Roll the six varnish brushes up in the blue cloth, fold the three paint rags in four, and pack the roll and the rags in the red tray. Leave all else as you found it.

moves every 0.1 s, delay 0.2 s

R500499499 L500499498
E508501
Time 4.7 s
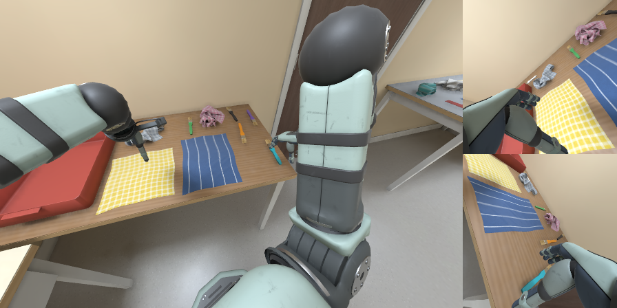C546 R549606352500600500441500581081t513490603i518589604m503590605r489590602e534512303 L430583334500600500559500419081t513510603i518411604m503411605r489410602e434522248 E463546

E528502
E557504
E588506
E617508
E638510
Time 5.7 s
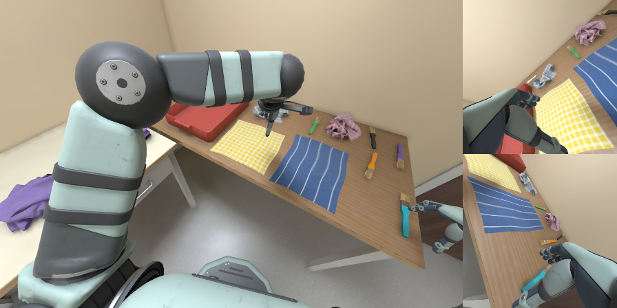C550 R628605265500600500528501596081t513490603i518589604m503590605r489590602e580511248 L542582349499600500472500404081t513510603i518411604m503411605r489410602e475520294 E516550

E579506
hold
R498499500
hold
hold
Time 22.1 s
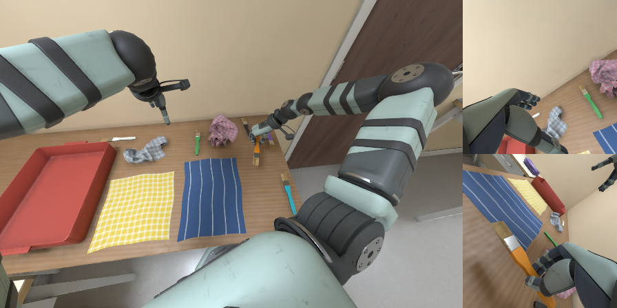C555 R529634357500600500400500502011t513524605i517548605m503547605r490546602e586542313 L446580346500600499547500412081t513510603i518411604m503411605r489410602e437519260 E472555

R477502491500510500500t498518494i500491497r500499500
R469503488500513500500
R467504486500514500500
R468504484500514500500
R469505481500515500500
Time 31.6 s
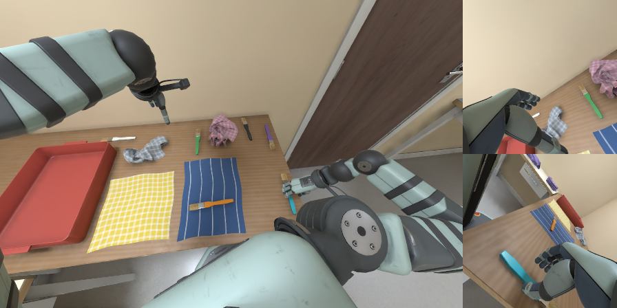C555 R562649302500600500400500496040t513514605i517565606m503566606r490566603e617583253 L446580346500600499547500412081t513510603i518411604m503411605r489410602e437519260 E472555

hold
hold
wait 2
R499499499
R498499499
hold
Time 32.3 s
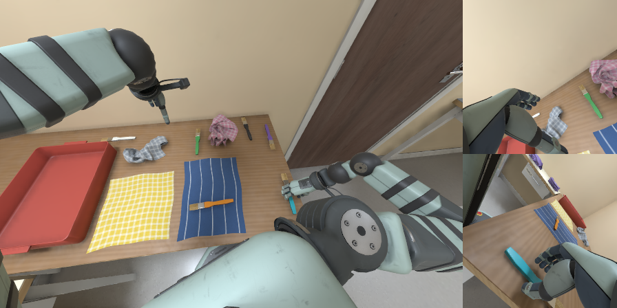C555 R563652302500600500400500495040t513514605i517565606m503566606r490566603e617583254 L446580346500600499547500412081t513510603i518411604m503411605r489410602e437519260 E472555

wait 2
R499500499
R499503498
R499505498
R499505498
R498504498
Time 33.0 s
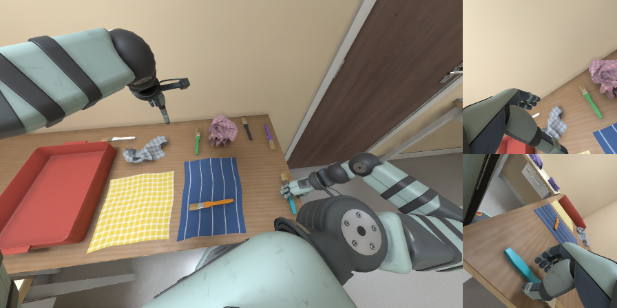C555 R562652302500600500400500495040t513514605i517565606m503566606r490566603e617583254 L446580346500600499547500412081t513510603i518411604m503411605r489410602e437519260 E472555

R498504498
R499504498
R499503498500500499500
hold
hold
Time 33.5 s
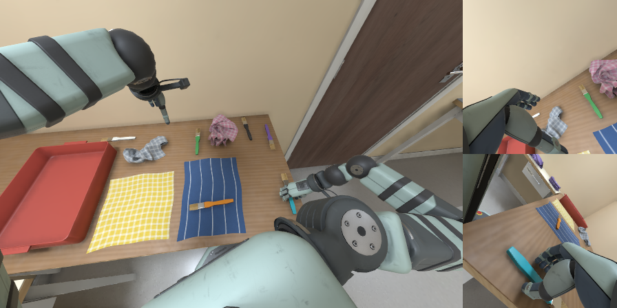C555 R561655301500600500400500495040t513514605i517565606m503566606r490566603e617584254 L446580346500600499547500412081t513510603i518411604m503411605r489410602e437519260 E472555

Rt500504500i500497500m500498500r500498500
Rt500507500i500493500m500495500r500495500
Rt500507500m500494500r500495500
Rt500506500i500493500m500494500r500494500
Rt500506500i500492500m500494500r500494500
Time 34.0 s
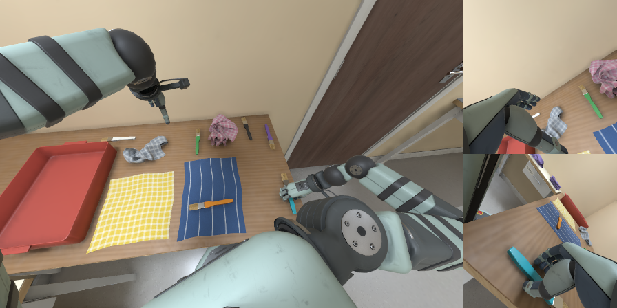C555 R561655301500600500400500495032t513518605i517561606m503563606r490563603e617584255 L446580346500600499547500412081t513510603i518411604m503411605r489410602e437519260 E472555

Rt500505500i500493500m500494500r500494500
Rt500505499i500492499m500494499r500494500
Rt500506499i500492499m500494499r500494500
Rt500502500i500496500m500495500r500494500
Rt499500500i500498499m500496500r500494499
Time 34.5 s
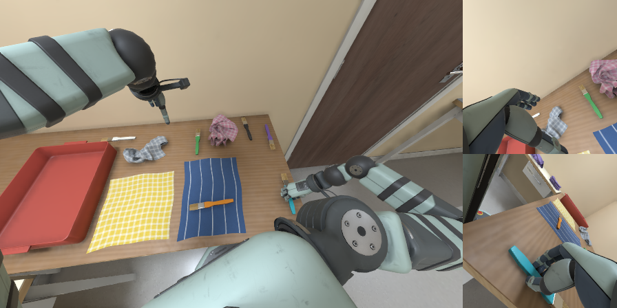C555 R561655301500600500400500495015t513525605i517552606m503554605r490554603e617584255 L446580346500600499547500412081t513510603i518411604m503411605r489410602e437519260 E472555

R500500499m500495500r500494499
Rt500506499i500495499m500500499r500499499
Rt501514496i500491498m500499499r500499500
Rt502520493i499488496m500498498
Rt502520493m500496499r500498499
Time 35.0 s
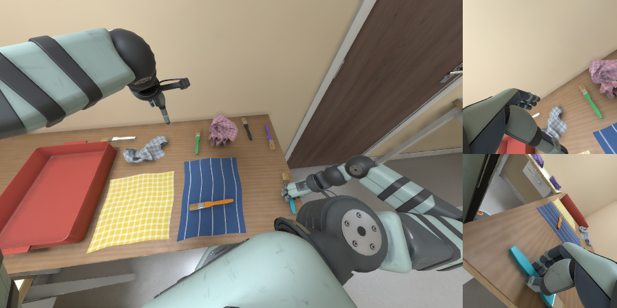C555 R561655301501600500400501495013t513524605i518550606m503550605r490549602e617584255 L446580346500600499547500412081t513510603i518411604m503411605r489410602e437519260 E472555

Ri499488495r500497499
Ri500487495
hold
hold
hold
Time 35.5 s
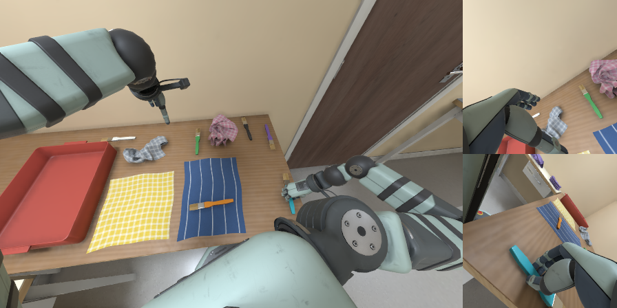C555 R561655301500600500400500495011t513526605i518550606m503549605r489548602e617584255 L446580346500600499547500412081t513510603i518411604m503411605r489410602e437519260 E472555

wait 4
R500486499
R499474499
R496478502500504500500
R493488507500507501500t500519494m501496498
R486494515500509501500
R478495524500510500500
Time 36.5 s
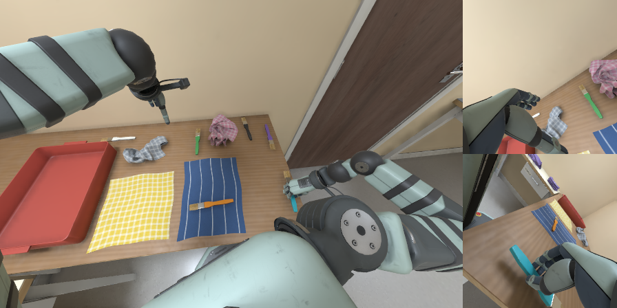C555 R561648302501600500400501497011t513526605i518550606m503549605r489549602e617582253 L446580346500600499547500412081t513510603i518411604m503411605r489410602e437519260 E472555

R469496530500511500500
R463496533501512500500
R461497532501512500500
R459497527500512501500
R461498516500513501500
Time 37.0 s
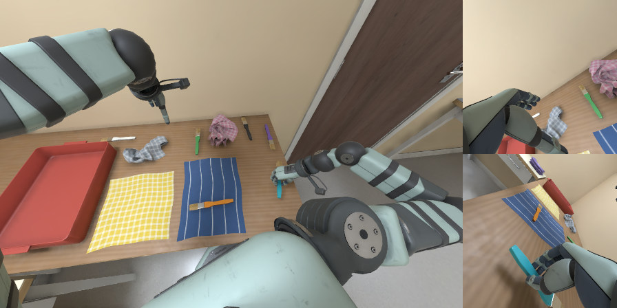C555 R547646316500600500401500517011t513526605i518550606m504549605r489549602e617583268 L446580346500600499547500412081t513510603i518411604m503411605r489410602e437519260 E472555

R463498506501515500500
R463498500501516500500
R462499498500517501500
R461500497500517501500
R460500496500517500500
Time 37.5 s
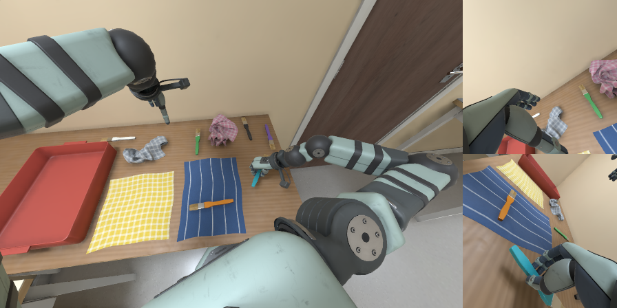C555 R526645324500600500409500542011t513526605i518550606m504549605r489549603e610577292 L446580346500600499547500412081t513510603i518411604m503411605r489410602e437519260 E472555

R460499495500517500500e437467560
R460499495500517500500e421467555
R461499495500517500500
R462499494499516501500
R464498494500516501500
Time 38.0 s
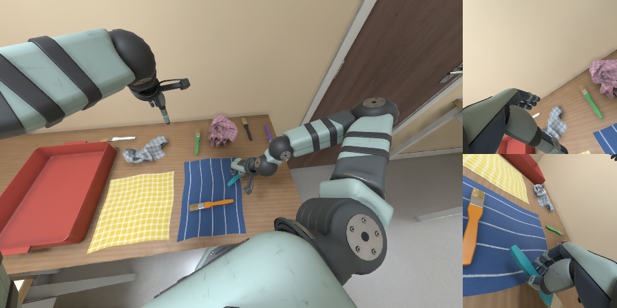C555 R505646323501600500427500569011t513526605i518550606m504549605r489549603e581561323 L446580346500600499547500412081t513510603i518411604m503411605r489410602e437519260 E472555

R467499493500516500500
R468499486500516500500
R469499478500516500500
R471500472500516500500e418490462
R474502469500515500500e428488453
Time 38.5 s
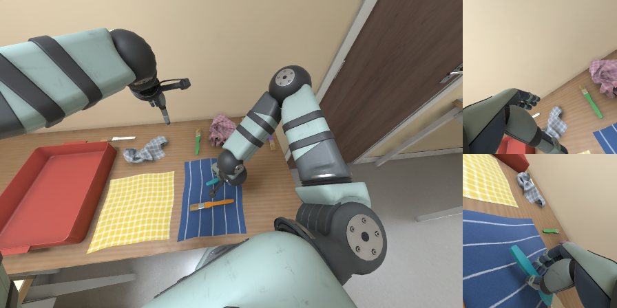C555 R487645320500600500451500587011t513526605i518550606m504549605r489549603e528548327 L447580346500600499547500412081t513510603i518411604m503411605r489410602e438518259 E472555

R480502472501514500500e447494458
R487503478500512500500e466500468
R493509487500509501500e479507482
R498515495500506500500e487514492
R500512498
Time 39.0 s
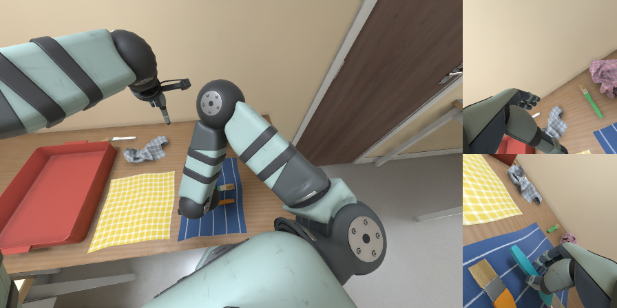C555 R474647307500600501475499597011t513526605i518550606m504549605r489549603e495545307 L447580346500600500547500412081t513510603i518411604m503411605r489410602e438519260 E472555

hold
hold
hold
Rt501519493r501497499
hold
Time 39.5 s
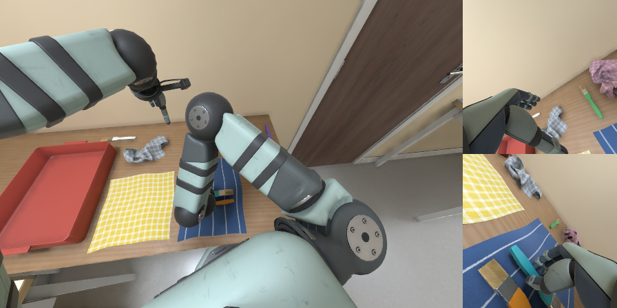C555 R473651305500600500481500598011t513526605i518550606m504549605r489549603e491548304 L447580346500600499547500412081t513510603i518411604m503411605r489410602e438519260 E472555

R501500500
hold
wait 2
R501500499
R501503499
R500505498
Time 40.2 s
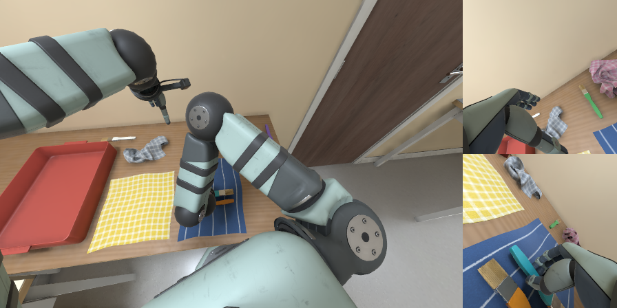C555 R473651305500600501480500598011t513526605i518550606m504549605r490549602e491549304 L447580346500600499547500412081t513510603i518411604m503411605r489410602e438519260 E472555

R500505498499501501500
R501505499
R501505499
R500503499
R500501499
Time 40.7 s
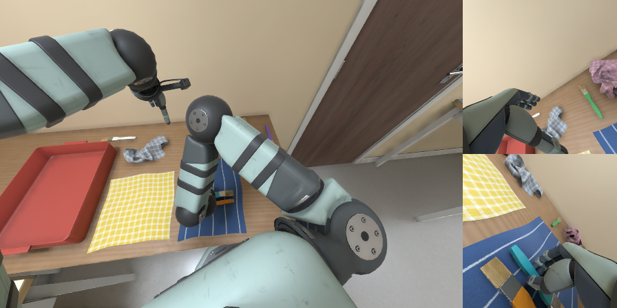C555 R473654305499600500481500598011t513526605i518550606m504549605r490549602e490551304 L447580346500600499547500412081t513510603i518411604m503411605r489410602e438519260 E472555

hold
hold
Rt501515495i499490497m500497498r500498499
Rt500506499i499496499m500499500r500499500
Rt500499500i500501500m500501500r500501500
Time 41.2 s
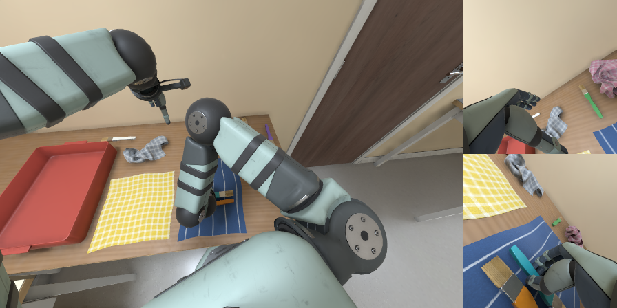C555 R473655305499600500481500598011t513526605i518550606m504549605r490548602e490552304 L447580346500600499547500412081t513510603i518411604m503411605r489410602e438519260 E472555

hold
Ri500501500m500501500r500501500
Rt500500499m500501500r500502500
Rt500498500i500503500m500503500r500503500
Rt500495500i500507499m500505500r500507500
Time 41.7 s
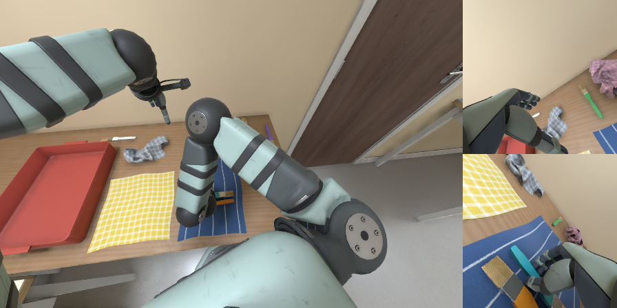C555 R473655305499600500481500598015t513524605i518552606m504551605r490550603e490552304 L447580346500600499547500412081t513510603i518411604m503411605r489410602e438519260 E472555

Rt500497500i500506499m500505500
Rt499499499i500503499
Rt499501500
hold
Rt500501500i499499500
hold
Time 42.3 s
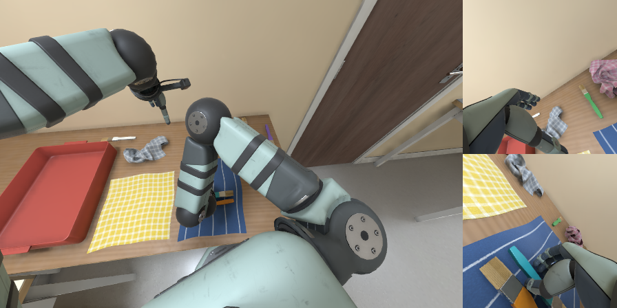C555 R473655305499600500481500598023t512521605i518557605m504556605r490557603e490552304 L447580346500600499547500412081t513510603i518411604m503411605r489410602e438519260 E472555

R500500500
R500500501
R501499501
R501498500
R500497500
R500491500
R501485500
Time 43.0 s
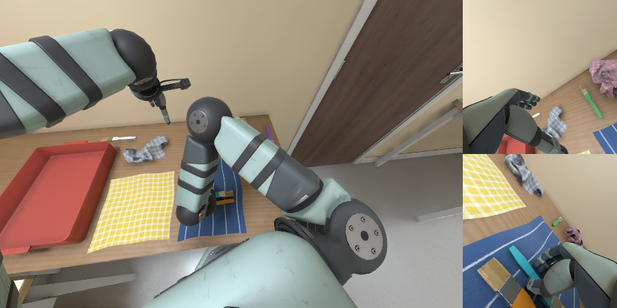C555 R473654306499600500481500598022t513522604i517556605m504556605r490557603e490551305 L447580346500600499547500412081t513510603i518411604m503411605r489410602e438519260 E472555

R501480499
R501477499
R501484499
R500494499
R500499499
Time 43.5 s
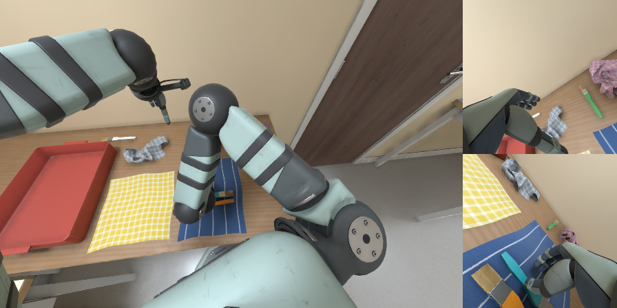C555 R473646306499600500481500598022t513522604i517556605m504556605r490557603e494544304 L447580346500600499547500412081t513510603i518411604m503411605r489410602e438519260 E472555

hold
R501499500500499500500t500498500i500502500m500502500r500502500
R505498506500496500500t500495500i500506500m500505500r500506500
R511497514501493499500t500492500i500509500m500509500r500509500
R514496519501490499500t500493500
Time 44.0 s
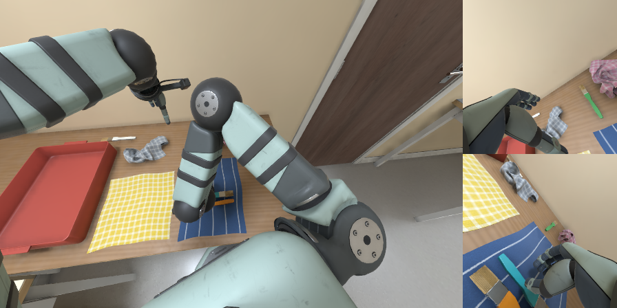C555 R473645306499600500481500598023t513522604i517557605m504557605r490557603e495542305 L447580346500600499547500412081t513510603i518411604m503411605r489410602e438519260 E472555

R515496520501489499500
R516496521501489499500
R516496522501489499500e545498528
R517496522501488499500
R519496523501487499500
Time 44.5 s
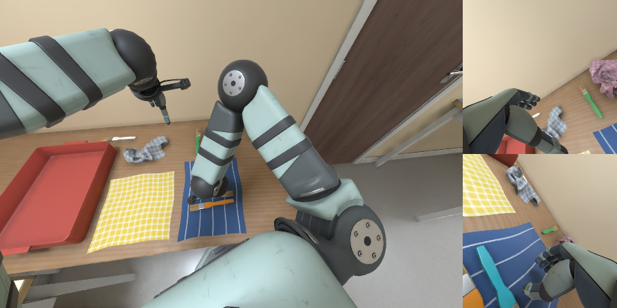C555 R480643316501600501464500593040t512514604i517565605m504566605r490566603e508539314 L447580346500600499547500412081t513510603i518411604m503411605r489410602e438519260 E472555

R520496525501487499500
R520496525501487499500
R521497525501486499500
R522497526501485499500
R522497527502485498500
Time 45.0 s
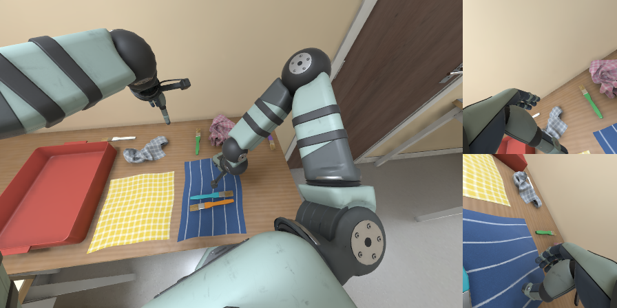C555 R490641330503600503443499582040t512513604i517566605m504566605r490566603e542540326 L447580346500600499547500412081t513510603i518411604m503411605r489410602e438519260 E472555

R523497527502485498500
R524498528501485499500
R526499528501485499500
R529499530502486499500e534515486
R531499533502487499500e527515488
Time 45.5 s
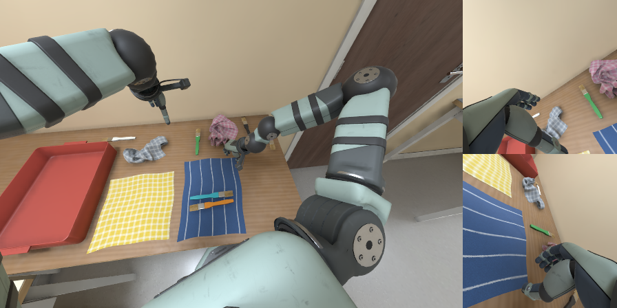C555 R503641345504600505423500564040t512513604i517566605m504566605r490566603e575547322 L447580346500600499547500412081t513510603i518411604m503411605r489410602e437519260 E472555

R534500534502487499500
R536500535502487499500
R536500535502487499500
R536501534501487499500
R535502533501487499500
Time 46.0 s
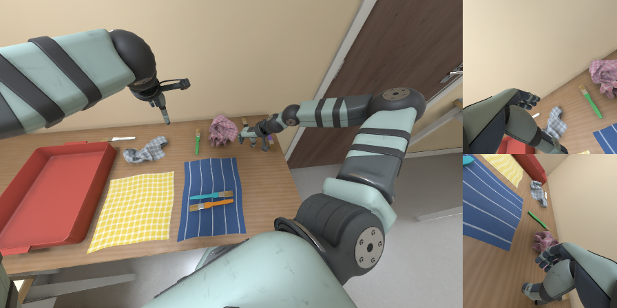C555 R521641364503600508409499542040t512513604i517566605m504566605r490566603e589554315 L447580346500600499547500412081t513510603i518411604m503411605r489410602e437519260 E472555

R533501531502488499500
R530501528502488500500
R528502525501488500500
R524502521501489499500
R520502518501490499500
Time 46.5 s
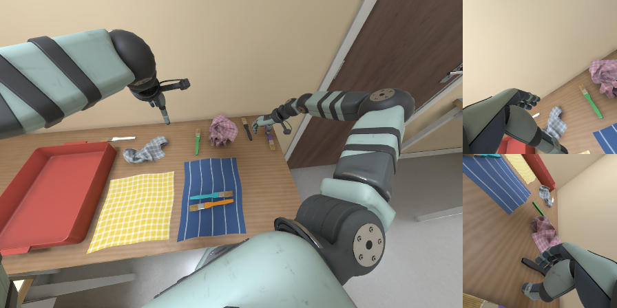C555 R540642382501599511402499519040t512513604i517566605m504566605r490566603e586556318 L446580346500600499547500412081t513510603i518411604m503411605r489410602e437519259 E472555

R516503514501490500500
R512503510501490500500
R508503506502491499500
R505505502501492499500
R502512500501495500500
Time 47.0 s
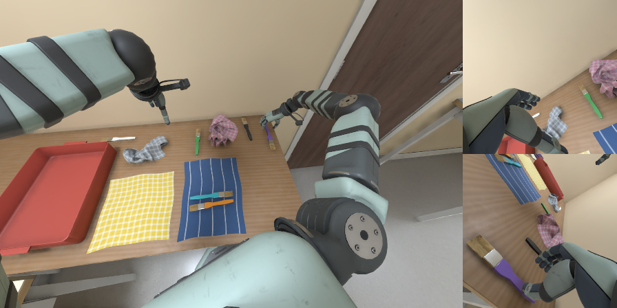C555 R550644392499599513400499499040t512513604i517566605m504566605r490566603e578564325 L446580346500600499547500412081t513510603i518411604m503411605r489410602e437518259 E472555

R500519498
R500515498500500500500
hold
hold
hold
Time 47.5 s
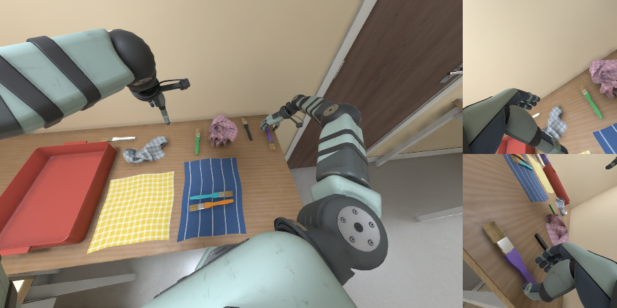C555 R552652393499599514400500491040t512513604i517566605m504566605r490566603e574572327 L446580346500600499547500412081t513510603i518411604m503411605r489410602e437518259 E472555

hold
hold
R499498497
R498497497
hold
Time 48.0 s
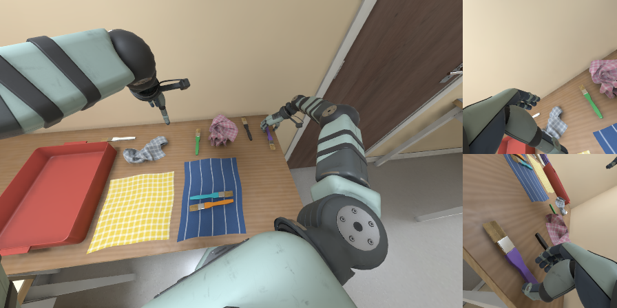C555 R552652394499599514400500491040t512513604i517566605m504566605r490566603e574573327 L446580346500600499547500412081t513510603i518411604m503411605r489410602e437518259 E472555

hold
hold
R499500498
R499502497498500500500
R499503497497500500500
R499504497497500499500
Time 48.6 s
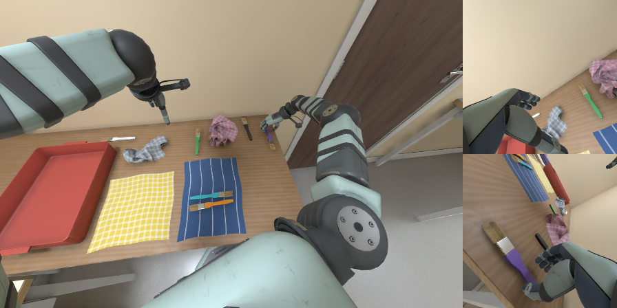C555 R552652393499599513400500491040t512513604i517566605m504566605r490566603e574572327 L447580346500600499547500412081t513510603i518411604m503411605r489410602e437518259 E472555

R499504497497500499500
R499504497497500500500
R500504497497500500500
R499503497498500500500
R499501497
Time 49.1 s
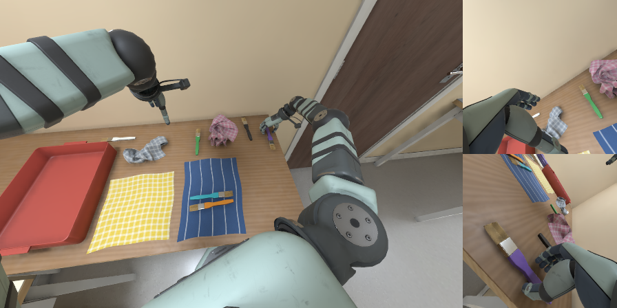C555 R551655393499600507400500491040t512513604i517566605m504566605r490566603e571577328 L447580346500600499547500412081t513510603i518411604m503411605r489410602e437518259 E472555

hold
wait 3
R500498497
hold
hold
hold
